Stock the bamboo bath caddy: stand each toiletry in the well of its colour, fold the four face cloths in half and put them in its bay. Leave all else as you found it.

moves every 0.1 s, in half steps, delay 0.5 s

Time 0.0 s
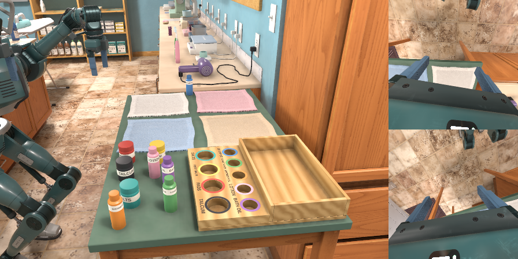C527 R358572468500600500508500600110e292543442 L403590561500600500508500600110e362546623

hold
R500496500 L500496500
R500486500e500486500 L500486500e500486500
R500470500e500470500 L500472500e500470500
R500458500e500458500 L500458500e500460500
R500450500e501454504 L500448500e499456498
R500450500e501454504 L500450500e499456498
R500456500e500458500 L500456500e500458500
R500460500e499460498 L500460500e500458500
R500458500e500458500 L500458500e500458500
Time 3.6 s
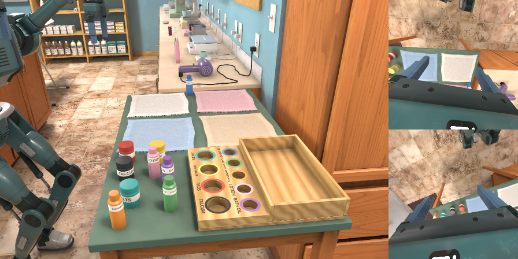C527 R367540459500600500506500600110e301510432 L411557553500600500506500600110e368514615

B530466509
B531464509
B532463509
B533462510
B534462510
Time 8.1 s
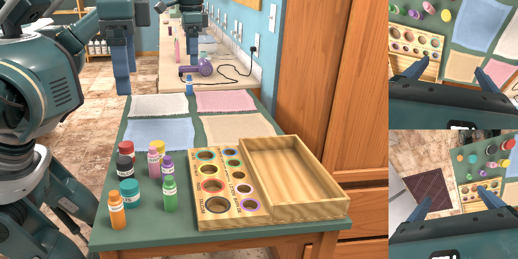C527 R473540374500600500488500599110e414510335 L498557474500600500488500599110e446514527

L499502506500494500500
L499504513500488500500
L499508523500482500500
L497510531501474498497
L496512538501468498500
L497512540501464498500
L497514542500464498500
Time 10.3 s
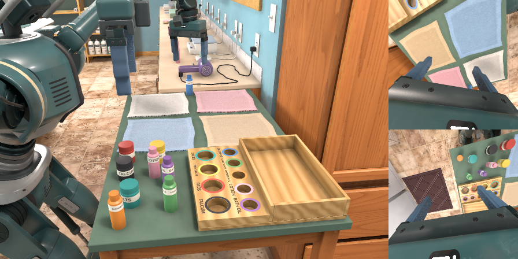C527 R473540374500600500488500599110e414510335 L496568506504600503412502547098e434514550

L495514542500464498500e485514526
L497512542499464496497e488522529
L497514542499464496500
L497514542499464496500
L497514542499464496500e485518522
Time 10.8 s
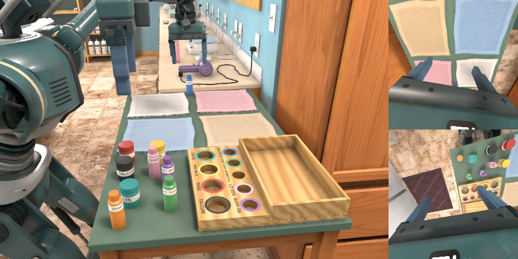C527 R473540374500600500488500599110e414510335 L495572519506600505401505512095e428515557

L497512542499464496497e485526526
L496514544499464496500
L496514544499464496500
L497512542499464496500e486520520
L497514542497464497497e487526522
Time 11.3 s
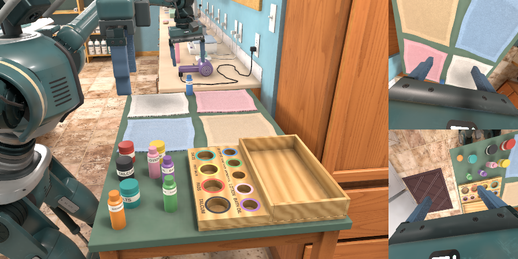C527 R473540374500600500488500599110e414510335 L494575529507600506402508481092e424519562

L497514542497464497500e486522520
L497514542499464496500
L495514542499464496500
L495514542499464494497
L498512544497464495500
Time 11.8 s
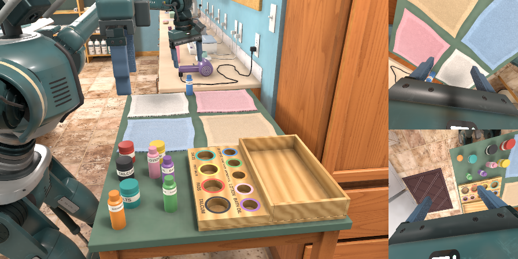C527 R473540374500600500488500599110e414510335 L493579540509599507415511449089e420525569

L497514542497464497500
L497514542499464496500e487526515
L495514542499464494500e486532518
L496514544497464495500e485522514
L497514542497464495496e486512509
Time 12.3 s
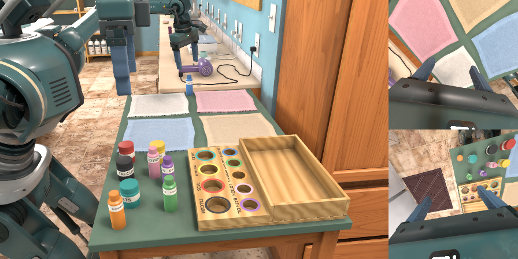C527 R473540374500600500488500599110e414510335 L492583552510599509437513423083e416529573

L497514542499464494500e488514509
L497512542499464494500
L495514542497466495500
L495514542497466495497
L497514542497464495500
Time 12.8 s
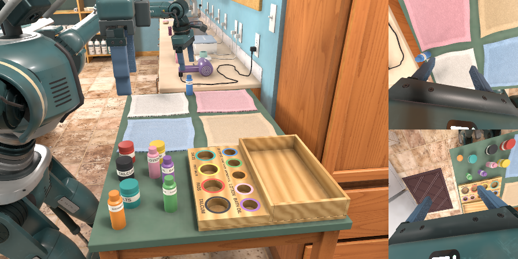C527 R473540374500600500488500599110e414511335 L491586564511599509468513406083e412535577

L497512542497464495500
L497514542497464495500
L498514544497464495497
L497514542497464495500
L495514542497466495500
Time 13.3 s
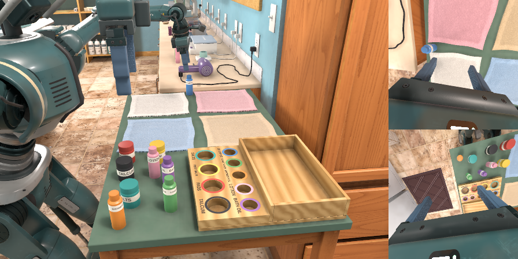C527 R473540374500600500488500599110e414511335 L490590575513599511501511401076e409539580

L495514542496466493500
L497514542496464493497
L498512537497468495500
L497510533497472497500
L497506523497480497500
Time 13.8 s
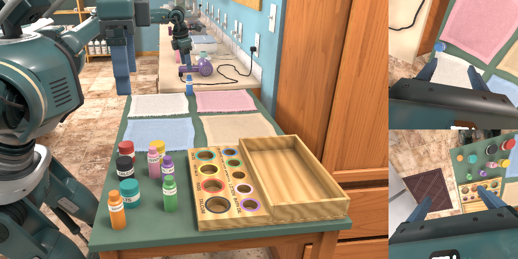C527 R473540374500600500488500599110e414511335 L489594587514598512538506408073e406542581

L499504515500488498500
L499502506500494498500
hold
L500500500
hold
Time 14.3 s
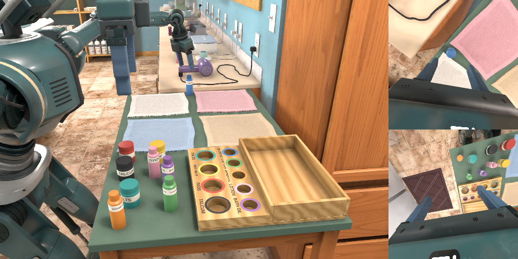C527 R473540374500600500488500599110e414511335 L488597597515598513562501421070e405544582

L500502500500500500497
L502510501
L505522503500500500493
L507536504
L508548506500500500493
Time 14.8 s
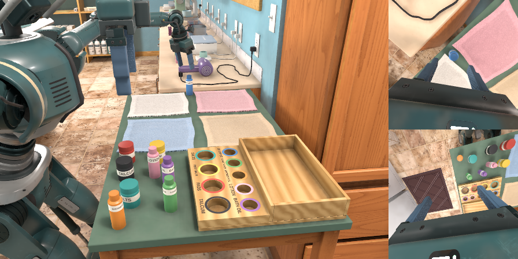C527 R473540374500600500488500599110e414511335 L488598599516598514566500425070e405545582

L510558506
L510562506500500500497
L507558504
L505552503
L502538501
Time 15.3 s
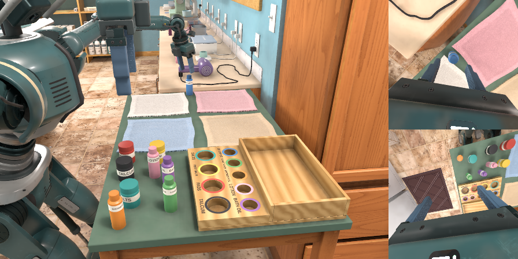C527 R473540374500600500488500599110e414511335 L489604600516598514566500425056e406546582

L500524502
L500512502
L500504502500500500497
L500500500
hold
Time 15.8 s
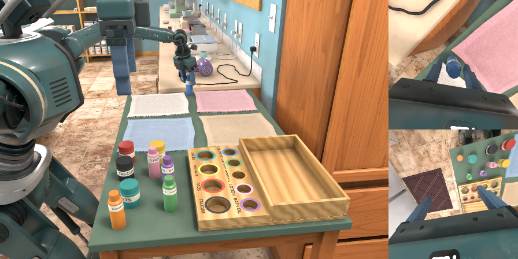C527 R473540374500600500488500599110e414511335 L491619601516598514566500425050e410550581

hold
hold
L500500500500500500496
hold
L500500500500500500496
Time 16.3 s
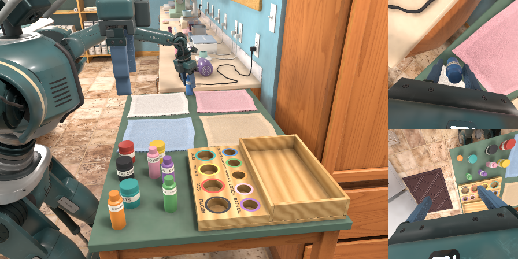C527 R473540374500600500488500599110e414511335 L491621601516598514566500425047e410551581

hold
L500500500500500500496
hold
L500500500500500500496
hold
L500500500500500500496
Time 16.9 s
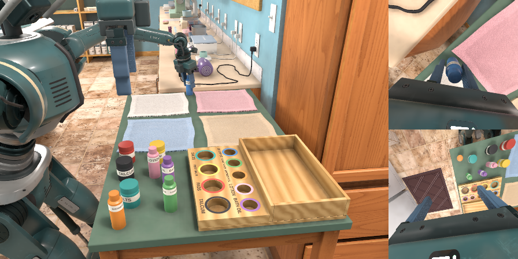C527 R473540374500600500488500599110e414511335 L491621601516598514566500425039e410551581

hold
L500500500500500500496
L500500500500500500505
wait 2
L500486500
L500470500
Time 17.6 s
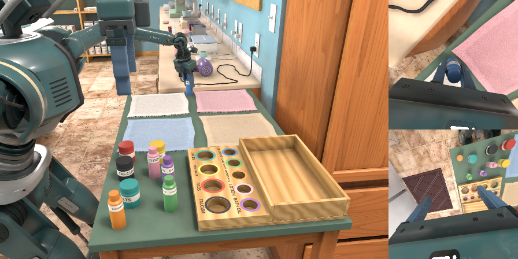C527 R473540374500600500488500599110e414511335 L491621601516598514566500425031e410551581

L500446500
L501430496
L506426474500506500500
L513434448500512502500
L519458424500516502500e510474491
L522484409499520502500
L523498402499520502500
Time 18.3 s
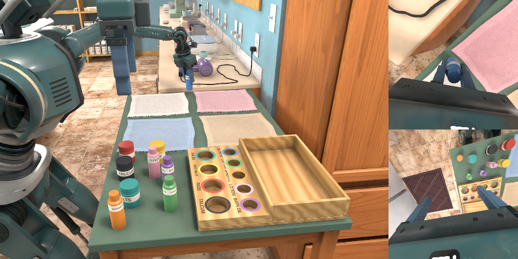C527 R473540374500600500488500599110e414511335 L491611601516598513566500425031e409548581

L523502402499520502500
L525500402499520502500
L525500402498522500500
L523500402498522500500
L523498404500520500500e541482474
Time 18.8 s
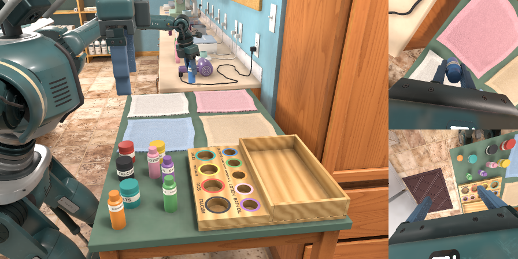C527 R473540374500600500488500599110e414510335 L496601583516598511556500417031e411543580

L523498402500520500500e544478469
L525500402498522500500
L523500404498522500500
L523500404500520500500
L525498402500520500500
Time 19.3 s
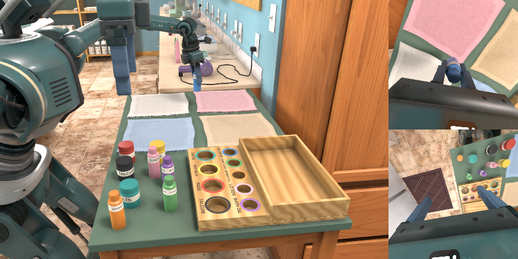C527 R473540374500600500488500599110e414510335 L502602557517598507538500408031e420541575

L525498402498520500500
L523500402498522500500
L523500402500522498500e545492446
L525498402500520498500e544492443
L523498404500520498500e544498441
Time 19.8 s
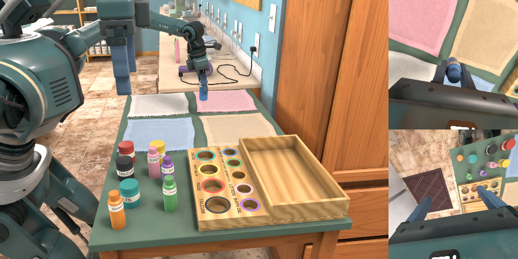C527 R473540374500600500488500599110e414510335 L509601528517598504518500402031e435537564

L523500404500520498500e541504439
L525500404500522498500e540504433
L523500402498522500500e539506427
L523498402498520499500
L523498402500520498500
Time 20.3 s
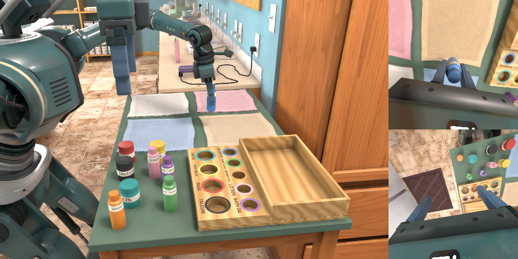C527 R473540374500600500488500599110e414510335 L515601504518598500500500400031e446536552

L523498402500520498500
L523500402499520496500
L524504408499520496500
L518520428500516498500
L510538455500510498500
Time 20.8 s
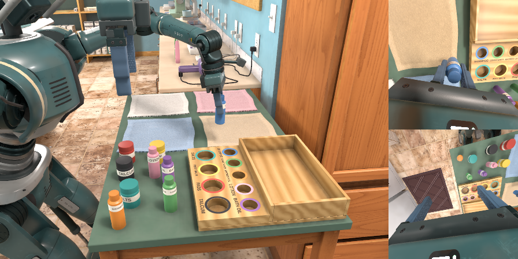C527 R473540374500600500488500599110e414510335 L522601475518598496479500402031e458538529

L506540480
L503530495
L500516500500500500500
hold
hold
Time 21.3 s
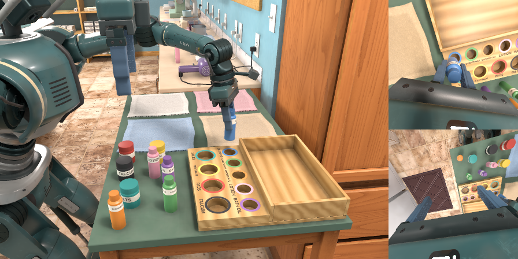C527 R473540374500600500488500599110e414510335 L526604454519598493465500406031e462542511

hold
L498506500
L498514500
L498520500
L498522500
L498524500
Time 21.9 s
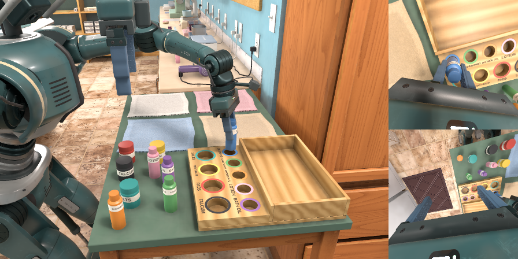C527 R473540374500600500488500599110e414510335 L527610453519598492463500407031e462546509

L500522500
L500520500
L500518500
hold
L500504500
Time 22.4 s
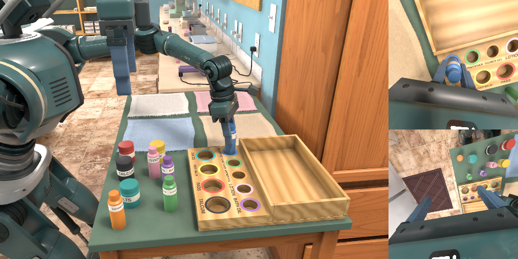C527 R473540374500600500488500599110e414510335 L526615453519598492463500407031e463549509

hold
hold
L500502500500500500516
hold
hold
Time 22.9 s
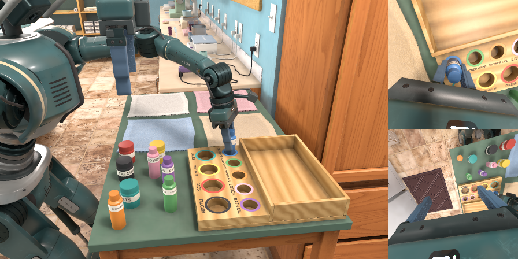C527 R473540374500600500488500599110e414510335 L526618453520598492463500407031e463551509

hold
hold
hold
hold
hold
L500486500
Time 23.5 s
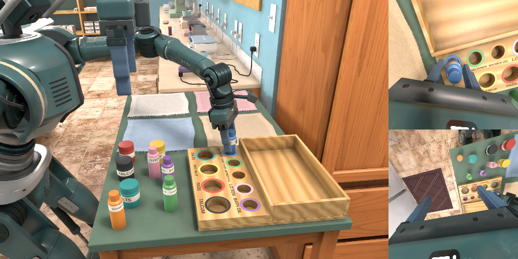C527 R473540374500600500488500599110e414510335 L526618453520598492463500407047e463551509

L498468500
L494446501
L493430504
L489416507500496502500
L482414512499490502500
L475444524497480503500
L469478534495470505500
L466498541496466507500e486476546
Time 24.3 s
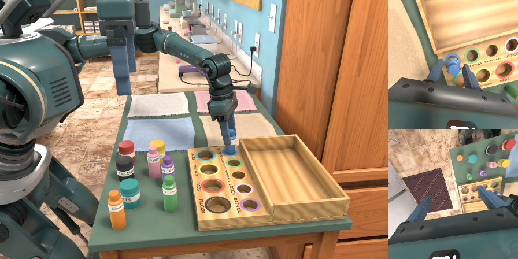C527 R473540374500600500488500599110e414510335 L525610453520598492464500407047e463547510

L466500539496466507503
L465500537496466507500
L466500539496464507500
L466500539497464505500
L466500539497466505500
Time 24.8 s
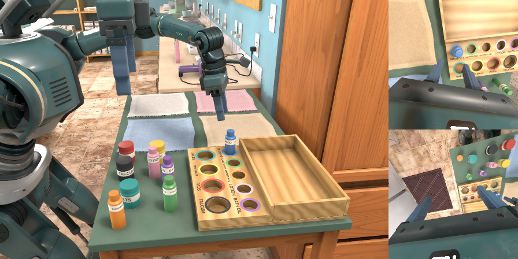C527 R473540374500600500488500599110e414510335 L519596459518598493481496402047e460537518

L466500539497466507500
L466500539496464507503
L468500538497464507500
L468500538497466507500
L466500539497466505500
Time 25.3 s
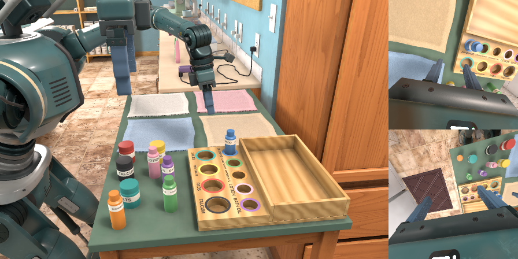C527 R473540374500600500488500599110e414510335 L510595470515599494514492401050e455532530

L466500539497464505500
L465502537499464506500
L465500537499466506500
L466500539499466504503
L466500541499464504500
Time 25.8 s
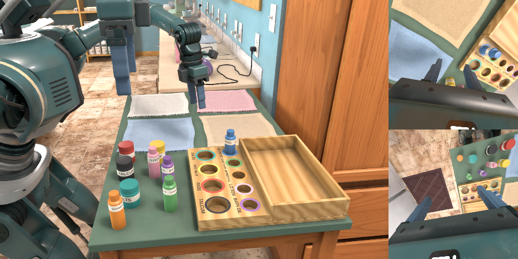C527 R473540374500600500488500599110e414510335 L501596480511599495545490411053e450529540

L466500539499464504500
L465500537499466504500e468490530
L466500539499466506500e467490528
L468500538499464506500
L468500538499464504500
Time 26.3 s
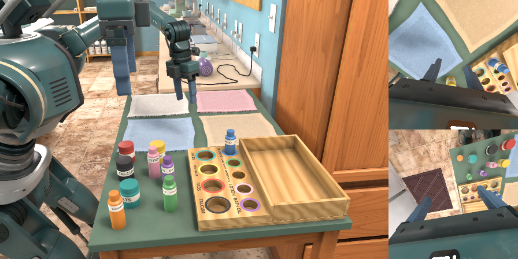C527 R473540374500600500488500599110e414510335 L491596492509600497575492434056e441527552

L466500539499466504503
L464500539501466504500
L466500539501464504500
L468500538501464504500
L468500538501466504500
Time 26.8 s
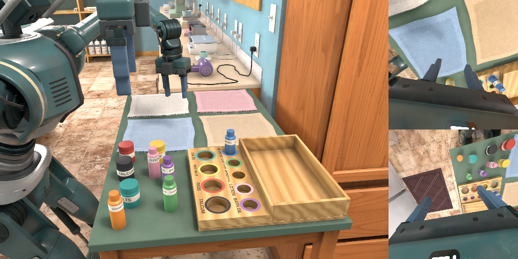C527 R473540374500600500488500599110e414511335 L482596501505600498591494459056e434525558

L469500534501468504500
L474500529501472504500
L482500521501480504500
L489500515500488502500
L494500508
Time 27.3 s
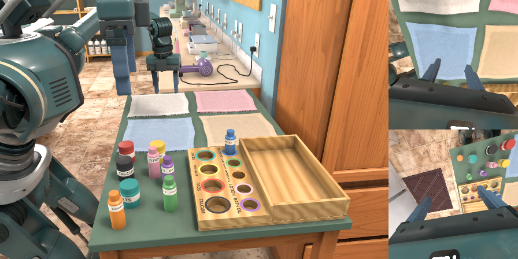C527 R473540374500600500488500599110e414510335 L473596511503600499600497492059e424526567

hold
hold
hold
hold
R500500498500504500500
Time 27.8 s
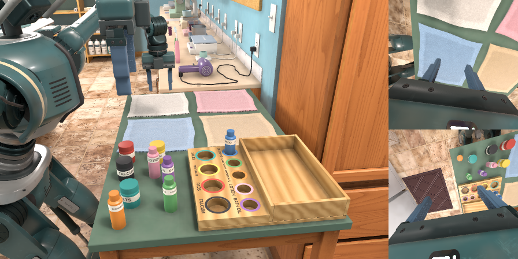C527 R473540374500600500488500599110e414510335 L468596518500600500599500511059e417528572

R499500494502508500500
R495502489503514497500
R494502485505520497500
R494504481506526499500
R493504477508530498500
R492506475510536498500e475520481
R492508473512540497500e473522482
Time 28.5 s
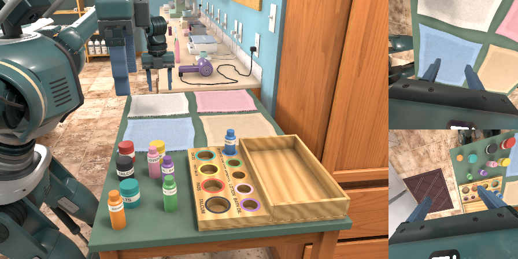C527 R473540373501600500491500600110e413511335 L468596518500600500599500511059e417528572

R490512474514544499500e474530477
R490514476516548500500e476536475
R491518478517550502500e478540476
R491520479519552504500e482546475
R494524485522554505500e484552475
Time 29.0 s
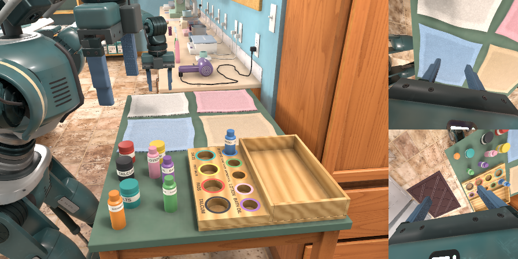C527 R471541367505600508520492598110e407517329 L468596518500600500599500511059e417528572

R496526491525554509500
R500528498525554513500
R503528505526554515500
R506528515526552516500e513562485
R507528523527550520500e522566487
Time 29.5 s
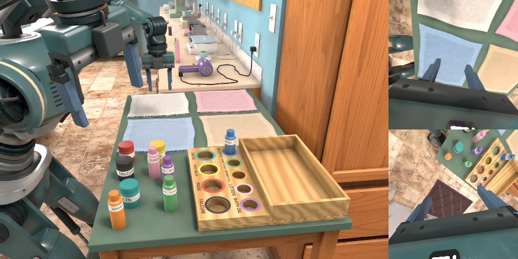C527 R468545361509598519557479579110e402526324 L468596518500600500599500511059e417528572

R512526532526548523500e529560491
R514522542524546525500e536556494
R518524553523544530500e545550500
R523530562520542534500e555548506
R528536569517538537500e562538510 Le500500500
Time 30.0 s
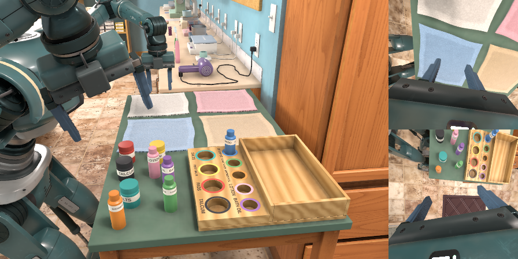C527 R468553362513592537590473535110e402542319 L467596518500600500599500511059e417528572

R529540573511534537500e567528513
R527538582505534538500e570520519
R522538585501532539500e569510523
R517536582496530536500e565498524 L500502500
R510534580491528531500e564490528
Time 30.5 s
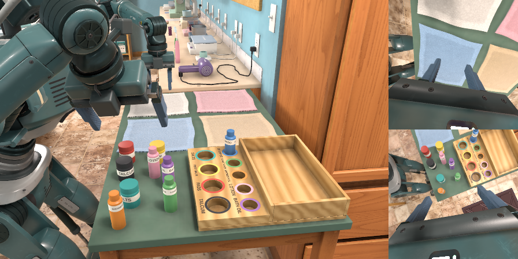C527 R473560374510585552599495490110e413556318 L468595518500600500599500511059e417528572

R505530577486528528500e561486531 Le500502500
R503530573484528526500e557478534 Le500498500
R499532566481530523500e551472535
R497530558478530519500e545468533
R495530550477530516500e541462536
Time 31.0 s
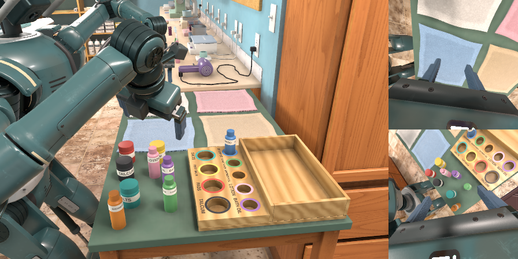C527 R480570395497584554588528461110e431561324 L468596518500600500599500511059e417527572

R495528542476530512500e535456535
R495528532475530508500e528454534
R497526523475530506500e524454533
R500524516476530503500e520456532
R500522510478528501500e515456531
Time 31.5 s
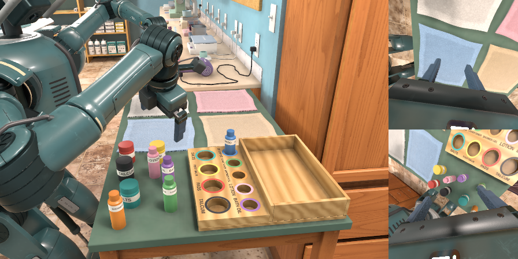C527 R480578414490590542566538435110e446554333 L468596518500600500599500511059e417528572

R501522506479526499500e511458528
R502518501481524496500e508462525
R503514497483522496500e505468523
R505512495485520497500e503470520
R504510493487518497500e502474516
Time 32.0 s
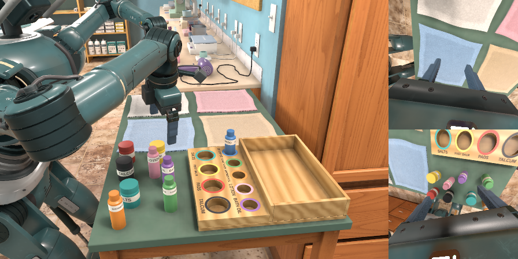C527 R480586423492597522541524412110e454542342 L468596518500600500599500511059e417528572

R504508493489514496500e501478512
R503506495493510496500e501486512
R501504498495506497500
R500502498498504499500
hold
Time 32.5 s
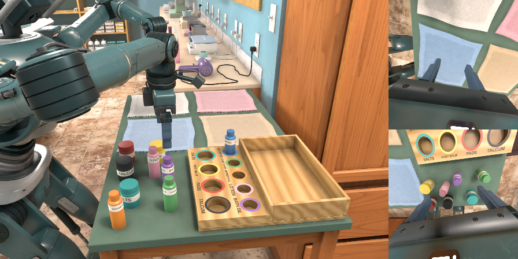C527 R480591423497600506520507402110e456532349 L468596518500600500599500511059e417528572

hold
R500502500500500500460
R500510500500500500460
R500518500500500500460
R502522500500500500460
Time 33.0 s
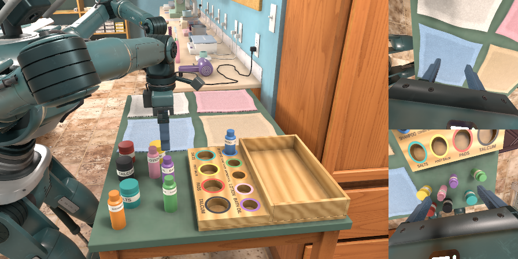C527 R481592422500600500511500401110e456529351 L468596518500600500599500511059e417528572

R500526500500500500463
R500526498
R500526498e502504501
R500526498
R500524500
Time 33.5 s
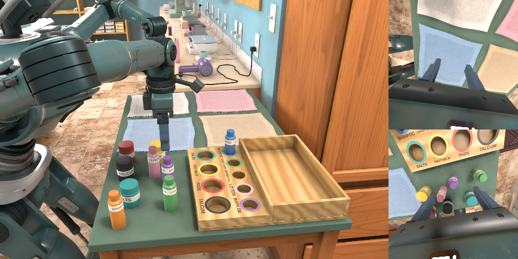C527 R481594422500600500511500401089e457530351 L468596518500600500599500511059e417528572

R500526500
R500528500
R500534500
R500542500
R500548500
